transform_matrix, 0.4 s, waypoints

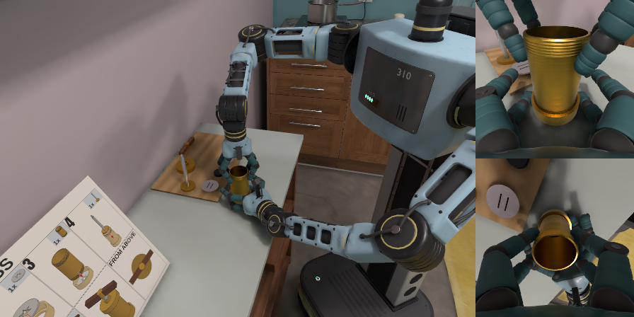R 437 -184 88, 0 1 -100, -98 20 0, 39, tips 19 -27 131, 19 28 131, -19 29 131, -19 -28 131. L 438 -182 31, 17 -97 -18, -98 -18 0, 95, tips 19 55 131, 19 -56 131, -19 -38 134, -19 40 133. Base. Camera 672 512 694, -26 -76 -60, -93 36 -6
right matrix: -0.199 -0.980 -0.003 0.437 -0.980 0.199 0.008 -0.184 -0.007 0.005 -1.000 0.088; gripper: 0.039; thumb: 0.019 -0.027 0.131; index: 0.019 0.028 0.131; middle: -0.019 0.029 0.131; ring: -0.019 -0.028 0.131
left matrix: 0.031 -0.984 0.174 0.438 -0.174 -0.177 -0.969 -0.182 0.984 0.000 -0.176 0.031; gripper: 0.095; thumb: 0.019 0.055 0.131; index: 0.019 -0.056 0.131; middle: -0.019 -0.038 0.134; ring: -0.019 0.040 0.133
base: 0.000 0.000 0.000

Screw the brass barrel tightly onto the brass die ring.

right matrix: -0.863 -0.506 0.003 0.437 -0.506 0.863 0.009 -0.183 -0.008 0.006 -1.000 0.088; gripper: 0.018; thumb: 0.018 0.007 0.114; index: 0.019 -0.023 0.099; middle: -0.019 -0.023 0.098; ring: -0.019 0.023 0.097
left matrix: 0.031 -0.984 0.174 0.438 -0.174 -0.176 -0.969 -0.182 0.984 0.000 -0.176 0.031; thumb: 0.019 0.056 0.131; middle: -0.019 -0.018 0.131; ring: -0.019 0.019 0.131
